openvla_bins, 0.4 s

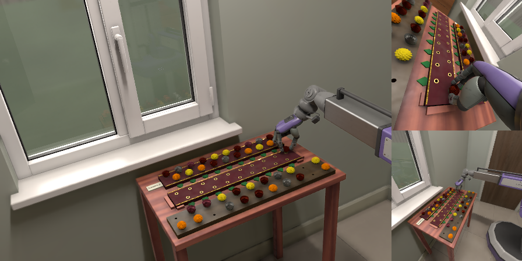R 350 66 1461, 12 88 46, -99 6 14, 21, tips 15 29 122, 24 64 123, 6 65 123, -7 29 64, -16 31 56. Camera 804, -12 -88 -46

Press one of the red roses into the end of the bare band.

129 133 131 128 128 128 16 127 128 127 128 127 128 128 127 127 128 128 128 128 128 128
